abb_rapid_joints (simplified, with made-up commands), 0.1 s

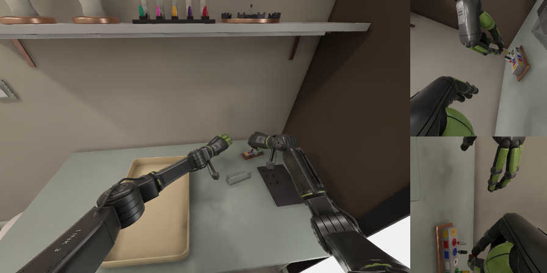R joints 32 30 -8 79 44 -56 -63, 643 -360 79, 49 -34 -80, 63 77 7, 0, tips 16 38 125, 16 55 126, 6 43 68, -10 41 60, -21 40 55. L joints 63 -6 -82 43 -165 5 -162, 662 -181 76, 66 -23 -71, -23 84 -49, 96, tips 15 12 123, 21 -106 124, 4 -106 125, -13 -107 122, -28 -104 102. Torso joints 449. Base. Head -8 38. Camera 110 -15 610, 77 -11 -62, -14 -99 0
T_ROB_R: MoveAbsJ [32.0,30.2,-7.8,78.7,43.9,-56.4,-63.0], v10, fine, tool0;
T_ROB_R: g_MoveTo 0.0;
T_ROB_R: Set_thumb [15.6,38.0,124.6];
T_ROB_R: Set_index [16.3,55.5,126.1];
T_ROB_R: Set_middle [6.5,43.4,67.6];
T_ROB_R: Set_ring [-9.6,40.9,60.3];
T_ROB_R: Set_little [-21.3,40.2,54.8];
T_ROB_L: MoveAbsJ [62.6,-5.8,-81.7,43.2,-165.4,5.1,-162.1], v10, fine, tool0;
T_ROB_L: g_MoveTo 96.0;
T_ROB_L: Set_thumb [15.1,12.0,123.1];
T_ROB_L: Set_index [21.1,-105.7,124.2];
T_ROB_L: Set_middle [4.0,-106.2,125.3];
T_ROB_L: Set_ring [-12.6,-106.9,121.5];
T_ROB_L: Set_little [-28.1,-104.4,102.2];
Set_torso [448.7];
Set_base [0.0,0.0,0.0];
Set_head [-8.3,38.3];

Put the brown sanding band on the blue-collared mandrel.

T_ROB_R: MoveAbsJ [34.0,28.8,-8.9,75.9,42.3,-55.1,-63.0], v150, fine, tool0;
T_ROB_R: g_MoveTo 0.1;
T_ROB_R: Set_thumb [17.3,46.0,122.6];
T_ROB_R: Set_index [17.3,48.6,124.0];
T_ROB_R: Set_middle [6.5,44.5,66.7];
T_ROB_R: Set_ring [-9.7,40.9,60.4];
T_ROB_R: Set_little [-21.3,40.2,54.0];
T_ROB_L: MoveAbsJ [62.5,-5.8,-81.6,43.3,-165.5,5.2,-162.2], v10, fine, tool0;
